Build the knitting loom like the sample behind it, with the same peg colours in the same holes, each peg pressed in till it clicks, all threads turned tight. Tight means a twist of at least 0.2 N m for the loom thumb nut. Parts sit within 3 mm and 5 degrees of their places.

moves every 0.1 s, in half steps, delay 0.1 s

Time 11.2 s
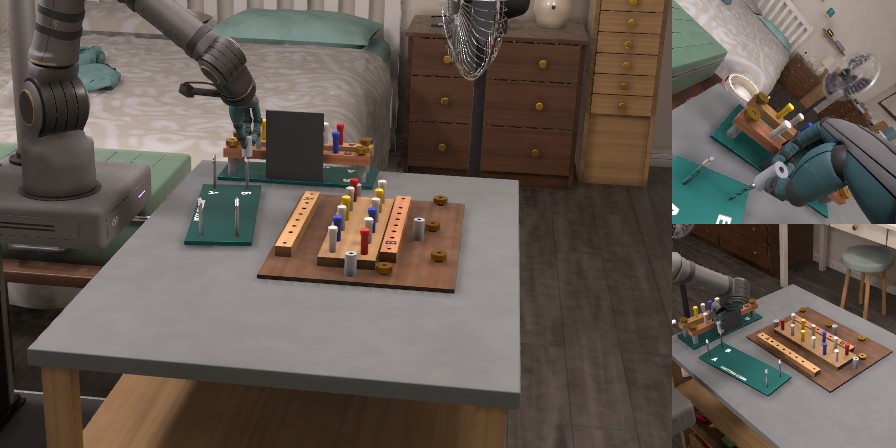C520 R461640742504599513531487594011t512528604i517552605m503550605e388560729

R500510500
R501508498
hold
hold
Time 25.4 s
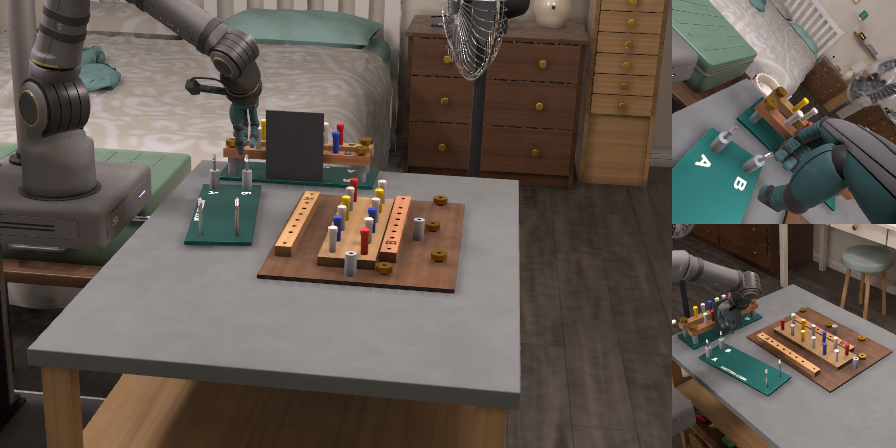C520 R462640731500600502521498598030t513518604i518561605m503560606e392561726

R578500449501550498500
R577500447501550498500
R577500448501550498500
R577500448501550498500
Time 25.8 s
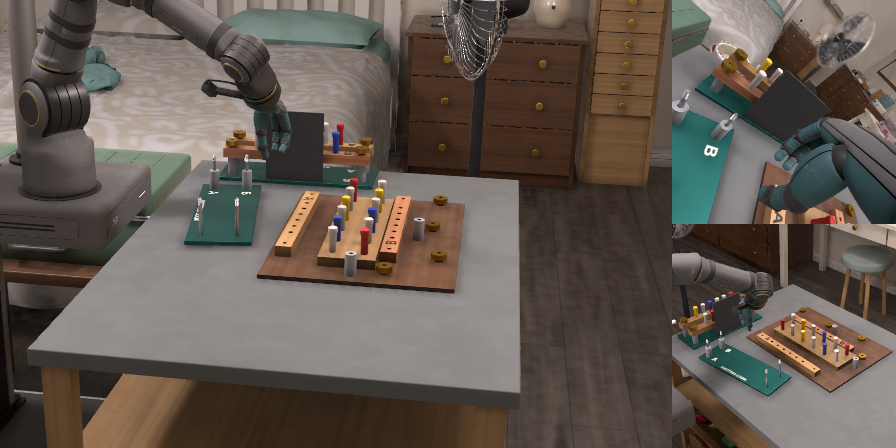C520 R475640723501600503547497588030t513518604i518561605m503560606e397564721

R578500449501550498500
R578500449501550498500
R577500448502550496500
R577500448502550496500
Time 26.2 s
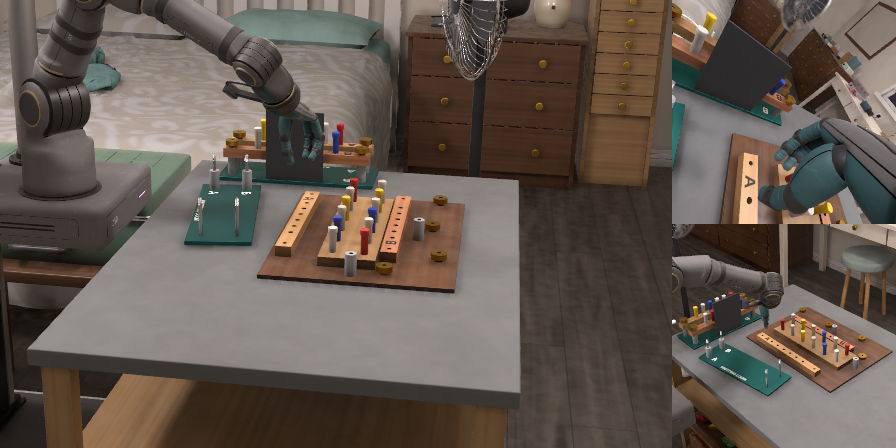C520 R487640714502600503570496571030t513518604i518561605m503560606e402567718

R577500448500552496500
R577502448499552497500
R577500448499550497500
R577500451501550498500
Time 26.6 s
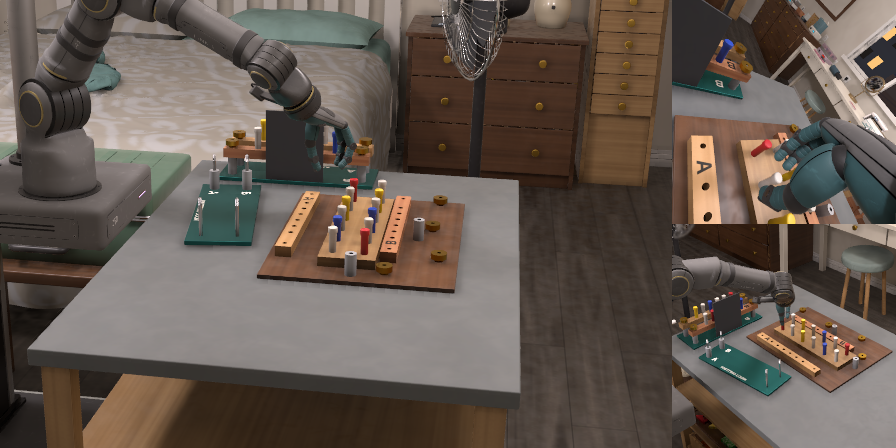C520 R500640706504600503588495548030t513518604i518561605m503560606e407570716

R577500451499550497500
R577500451499550497500
R576500450499550497500
R577500448499550497500
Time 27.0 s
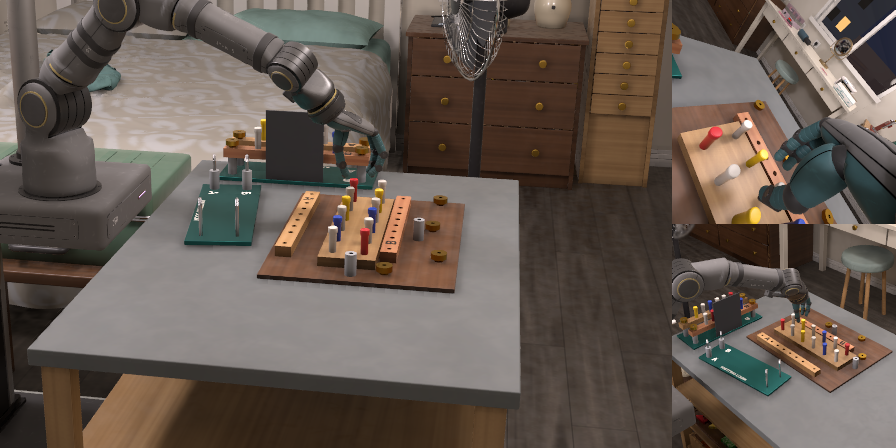C520 R513640698506600502598494521030t513518604i518561605m503560606e415575716

R577500448499550497500
R577502448497550496500
R574512454497550496500
R568524457497548496500
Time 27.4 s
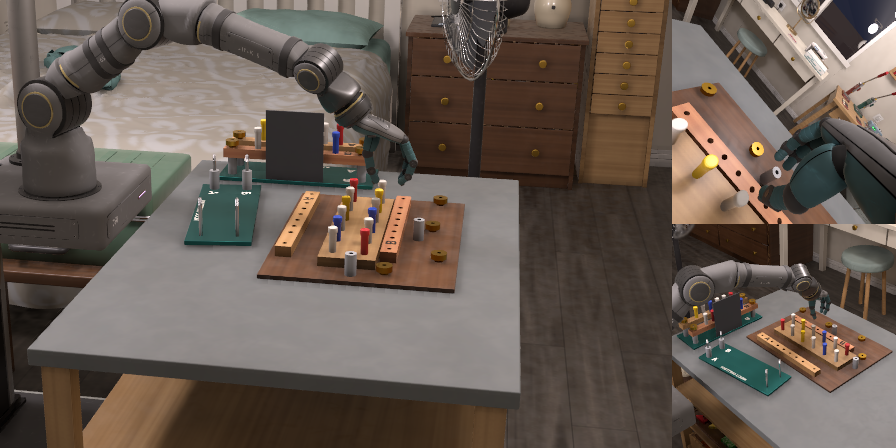C520 R525640689507600500600493493030t513518604i518561605m503560606e424584718

R553538468497544496500
R537546478499538497500
R521544488499530497500
R511536492499522497500
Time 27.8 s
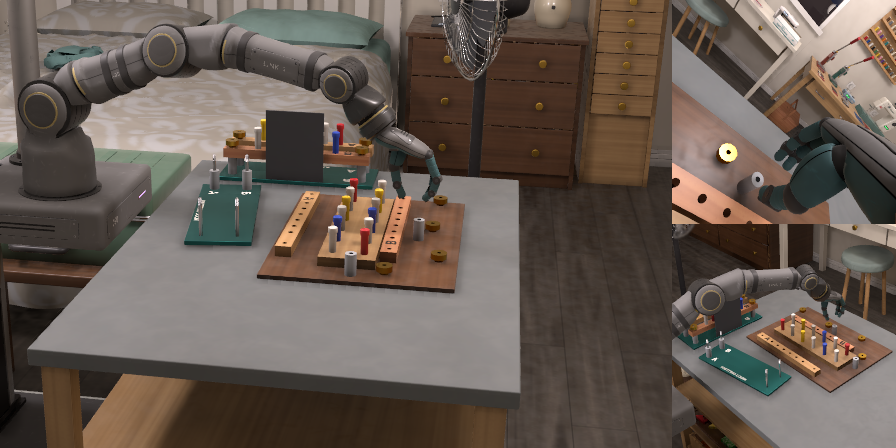C520 R535645683508600498594491468030t513518604i518561605m503560606e433597720

R504526495498516499500
R501518498
hold
R500504500500502500500
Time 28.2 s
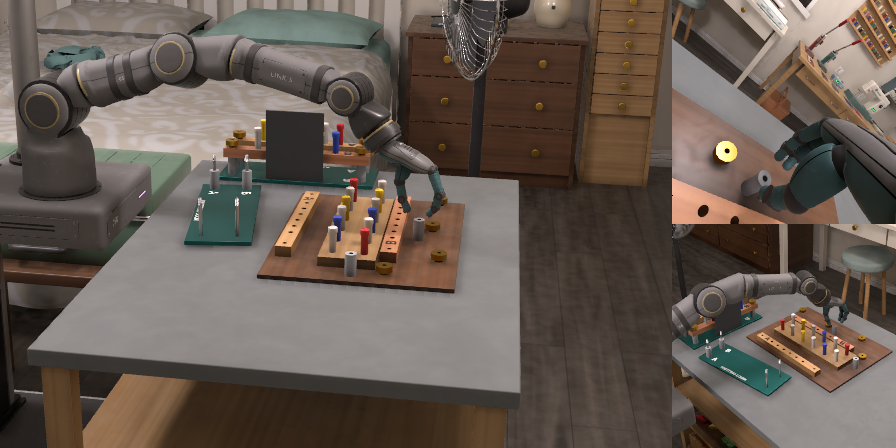C520 R536650682509600496590491458030t513518604i518561605m503560606e435600722

hold
hold
hold
R500510500t500506500i500495500m501494500
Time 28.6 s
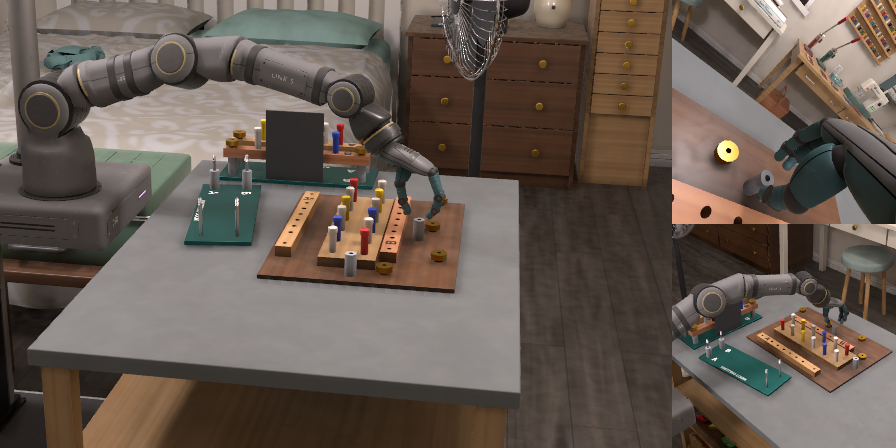C520 R536651682509600496590491457030t513518604i518561605m503560606e435600722

R500522500
R499532502i500495500m500494500
R500530500t500505500i500495500m500494500
R498522499i500495500m500494500
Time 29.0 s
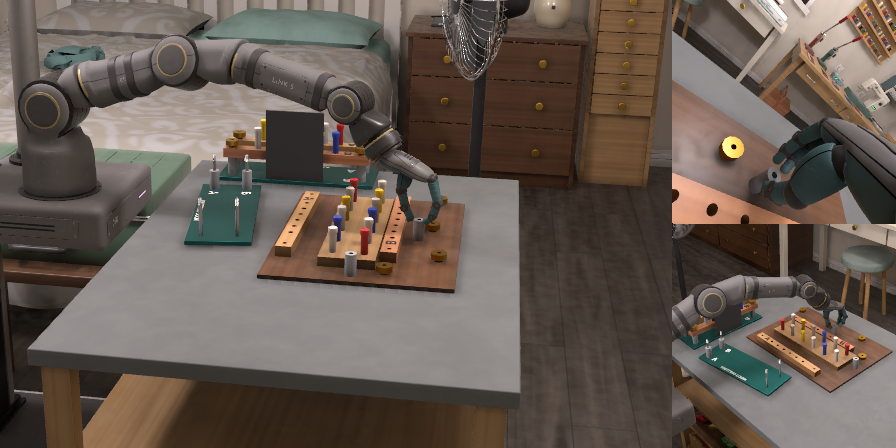C520 R536655682509600496590491457019t513523604i518556605m503554606e435601722

Rt500504500i500495500m500494499
Rt500504500i500495500m500494499
R500500500t500502499i500499499m500499499
Rt500506498i499497498m500499499
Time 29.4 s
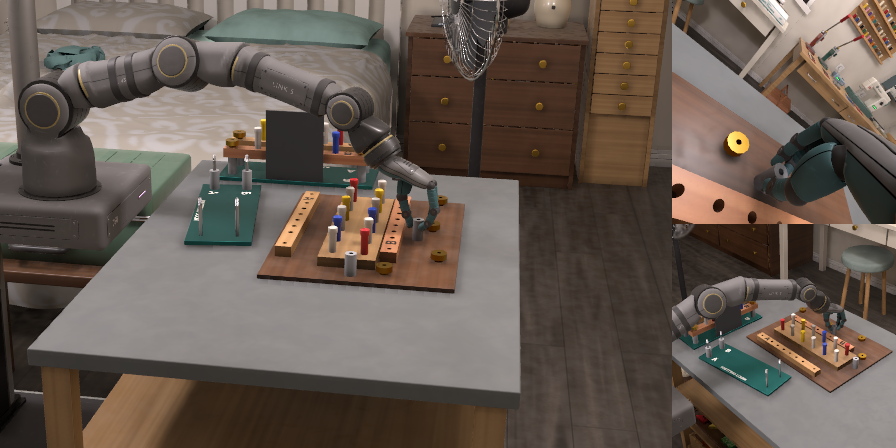C520 R536657682509600496590491457012t513526605i518551606m503549606e436602722

Rt500509497i499496498m500498499
hold
R500496500i500495499
R498476499500498500500
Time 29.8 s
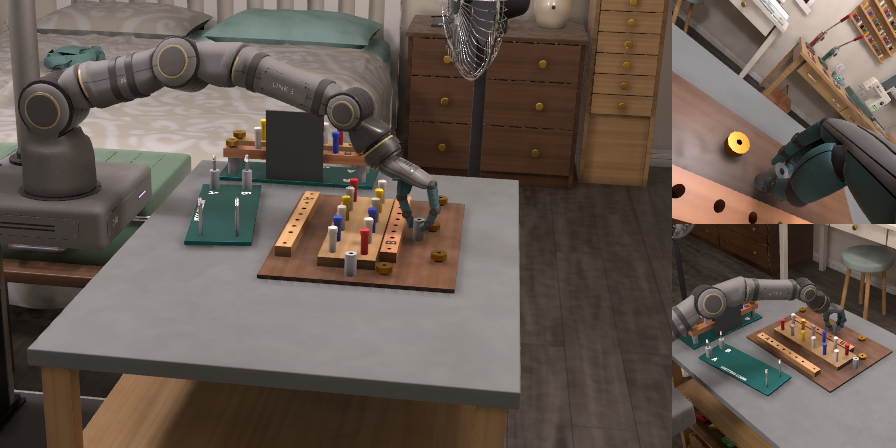C520 R536657682509600496590491457011t513527604i517552605m503549605e436602722

R496450500500496500500
R483422498500486500500
R463408498500478500500t500506499i500496499
R434418494502470501500t500505499
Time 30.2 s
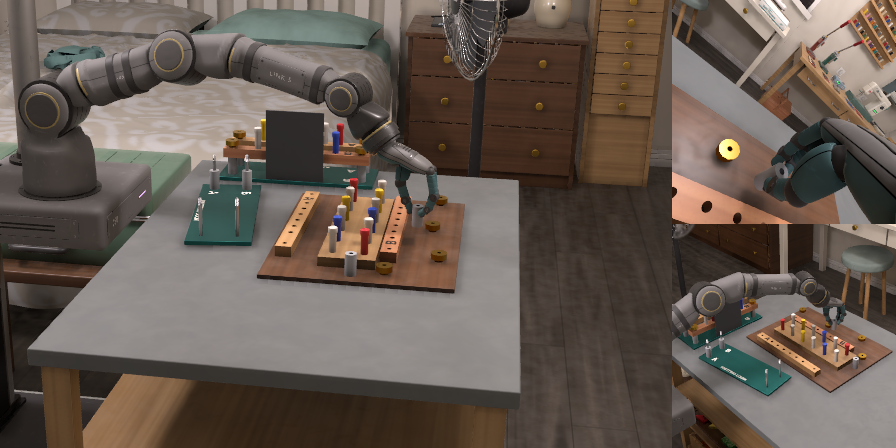C520 R535649682509600496592491461011t513527604i518551605m503549606e434599722

R406438496502466501500
R382464495501462503500
R365480498501460503500t501507498
R356488498501460503500i499496499
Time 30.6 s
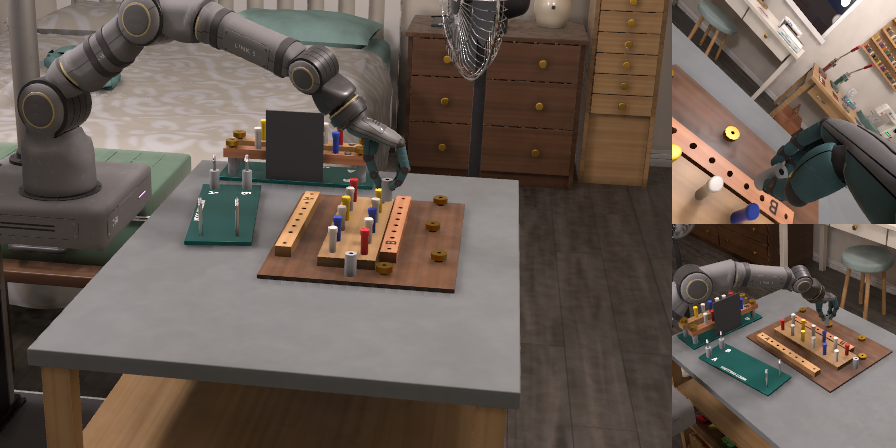C520 R520639681509600498597491479011t513527604i518551605m503549606e423582719

R353490499501458503500t501508498
R352492497501458503500i499495499e402442496
R352492497501458503500t500507498i500495498
R353492495501458503500i500494498
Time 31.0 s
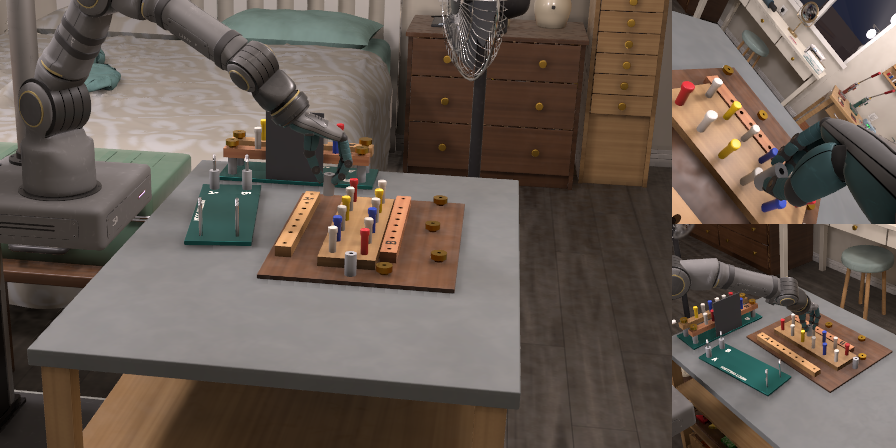C520 R496637681508600500600492502011t513527604i517552606m503549606e405569716

R356494494501460503500
R369496494501462503500
R386498495501468503500
R412500497501476503500
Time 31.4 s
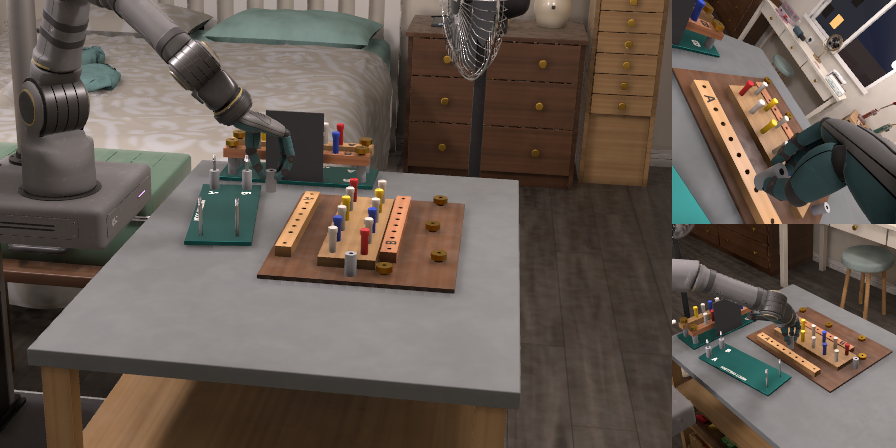C520 R473636681507600501597493524011t513527604i518551605m503549606e392563719

R435504497501482503500
R462508497502488501500
R477510497502492501500t500506498i499496499
Rt500505499i500497499m500498499
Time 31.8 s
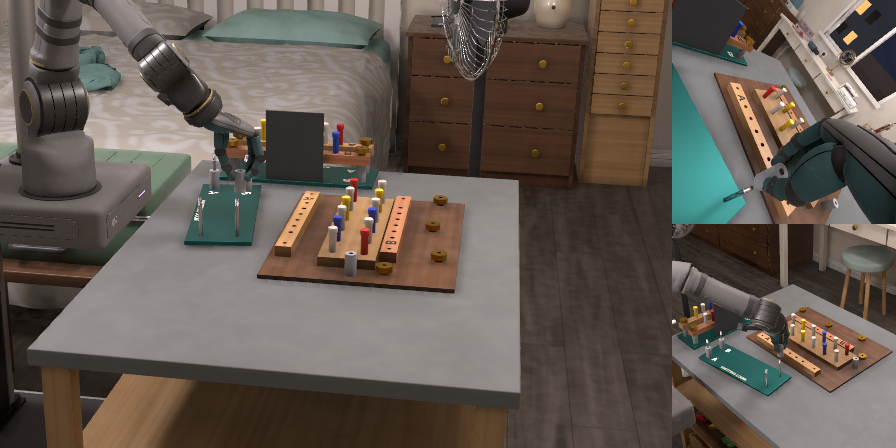C520 R463637680507600502594493534011t513527604i518551605m503549606e388561721

hold
hold
hold
hold
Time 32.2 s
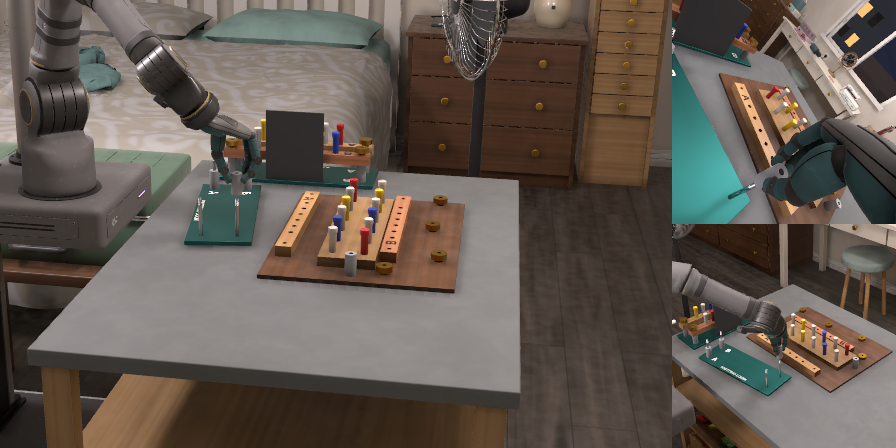C520 R462638680506600502594493535011t513526605i518551605m503549605e388561721

R501500498
R501502498
R501506498
R501508498
R500512500
R500512500
